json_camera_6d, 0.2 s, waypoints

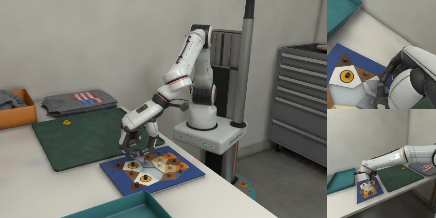R -90 161 1077, -6 94 33, -94 5 -33, 0, tips 25 51 154, 26 80 157, 9 63 92, -15 60 82, -31 59 74. Base. Camera 575, 1 -94 -35
{"arm": {"position": [-0.090, 0.161, 1.077], "rotation": [0.332, 0.328, -0.885, -0.941, 0.052, -0.334], "gripper": 0.000, "thumb": [0.025, 0.051, 0.154], "index": [0.026, 0.080, 0.157], "middle": [0.009, 0.063, 0.092], "ring": [-0.015, 0.060, 0.082], "little": [-0.031, 0.059, 0.074]}, "base": [0.000, 0.000, 0.000]}

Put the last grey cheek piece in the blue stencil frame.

{"arm": {"position": [-0.047, 0.181, 1.053], "rotation": [0.173, 0.350, -0.921, -0.983, -0.003, -0.185], "gripper": 0.000, "thumb": [0.024, 0.055, 0.153], "index": [0.026, 0.077, 0.155], "middle": [0.009, 0.062, 0.093], "ring": [-0.015, 0.060, 0.082], "little": [-0.030, 0.058, 0.075]}, "base": [0.000, 0.000, 0.000]}
